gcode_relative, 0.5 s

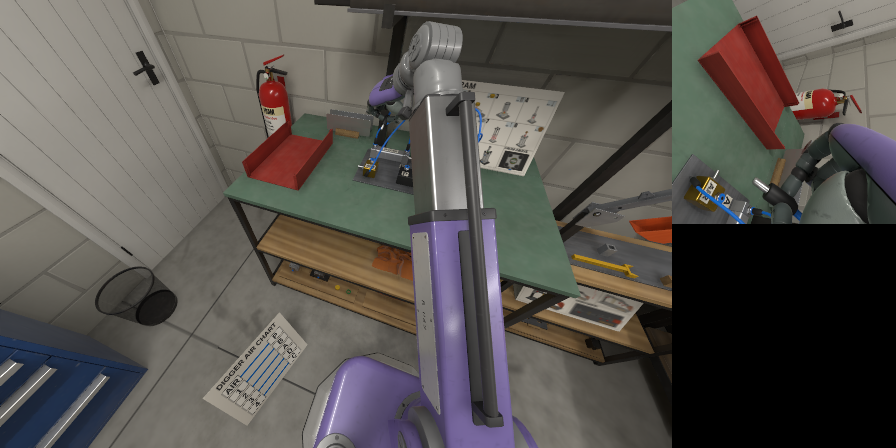R 642 275 1111, 51 -19 -84, 26 96 -6, 0, tips 18 37 104, 19 58 104, 7 32 70, -8 29 64, -17 31 56. Base. Head 20 50. Camera 28 198 1396, 60 22 -77, 34 -94 0

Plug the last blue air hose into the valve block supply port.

G91 G1 X2.3 Y-38.2 Z46.8 A-14.2 B-16.7 C27.2 S0.4
